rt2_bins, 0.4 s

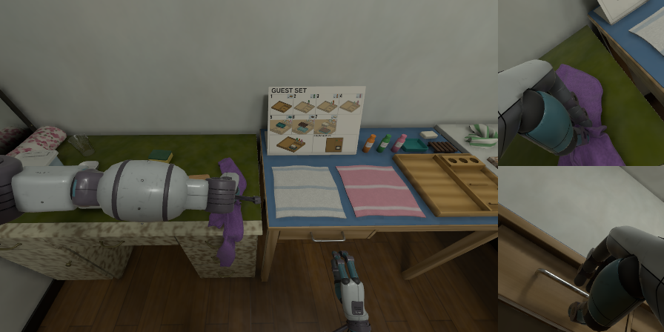R 465 -312 657, 97 1 -24, 24 0 97, 26, tips 21 35 153, 30 81 154, 5 81 154. L 652 61 769, 9 1 -100, -99 -5 -9, 0, tips 19 -47 153, 30 -63 155, 5 -63 155. Base. Head 0 46. Camera 216 0 1395, 70 0 -72, 0 -100 0

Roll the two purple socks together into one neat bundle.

0 128 128 128 128 128 128 199 128 128 128 128 128 128 128 128 128 147 130 128 128 128 145 255 128 128 128 128 128 128 128 128 128 128 128 128 128 128
